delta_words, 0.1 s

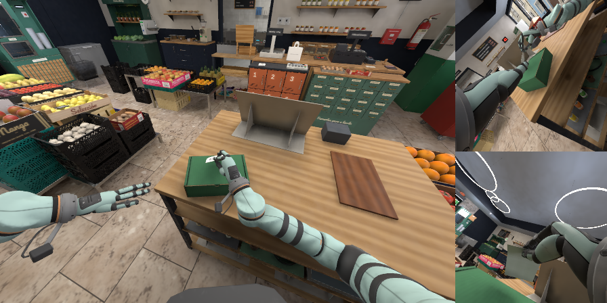R -35 380 377, -51 39 77, -3 -90 44, 0, tips 13 33 104, 18 42 105, 3 46 104. L -292 426 215, 21 96 19, -72 28 -63, 24, tips 47 -87 63, 22 -118 85, 4 -129 86. Base. Camera 1418, 1 67 74, 100 -1 0

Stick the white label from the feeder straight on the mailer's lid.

R right 3 away 1 tipaway 0t501504499i499496498m500499499 L right 2 up 1 tipaway 0 open 1t500500501i500498497m500500500 B500500500
